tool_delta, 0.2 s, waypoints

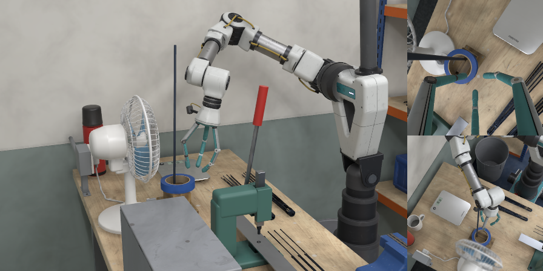R -29 683 1777, -23 97 -10, 90 25 36, 46, tips 0 -29 200, 25 15 200, -25 15 199. Base. Camera 816, 0 31 95, 100 1 0

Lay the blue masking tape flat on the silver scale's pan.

R499492528500500500501t500500500i500500500m500500500 B500500500
